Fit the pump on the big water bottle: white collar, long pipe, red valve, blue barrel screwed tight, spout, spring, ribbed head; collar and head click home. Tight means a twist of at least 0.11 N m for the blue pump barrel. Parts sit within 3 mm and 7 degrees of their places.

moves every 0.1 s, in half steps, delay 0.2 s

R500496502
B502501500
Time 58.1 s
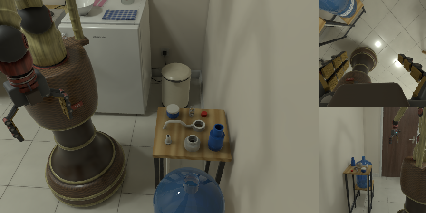C543 R416641380500600500426500433132e386513462

B508502500
R500498502 B517505500
B525507500
B531509500
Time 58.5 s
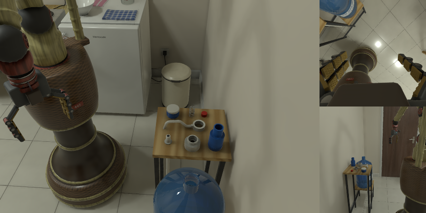C543 R417641379500600500426500433132e388513461

B535510500
B537511500
B537511500
B535510500
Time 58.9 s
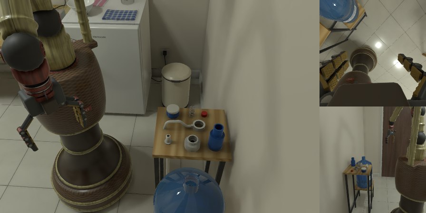C543 R430642371500600500426500433132e399513454

B531509500
B525507500
B517505500
B509503500
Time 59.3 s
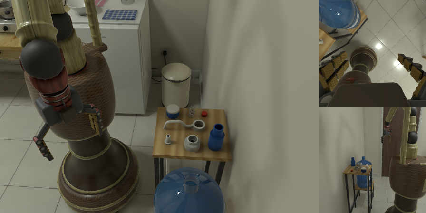C543 R442641364500600500426500433132e412513446

hold
hold
hold
hold
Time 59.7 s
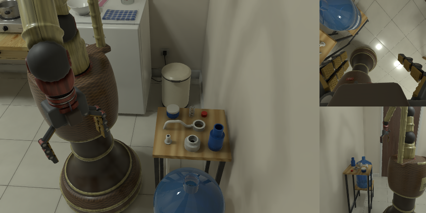C543 R445641362500600500426500433132e416513444

hold
hold
hold
R502498506500500500460
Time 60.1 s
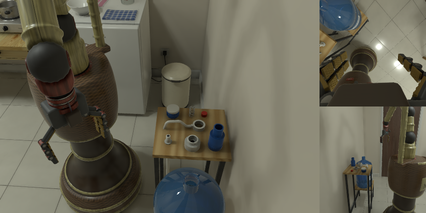C543 R446641361500600500426500433132e416513443

R523506519500496500460
R549516532500494500460
R570524547500492500500
R584528555500490500460
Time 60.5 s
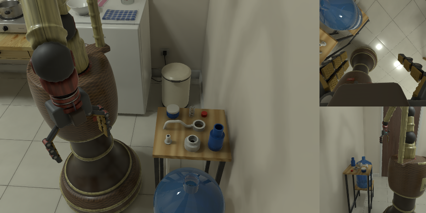C543 R449643364500600500427500432131e417513444

R586530559500488498460
R586530557500488498460
R584532557500488498460
R586534555500488498466
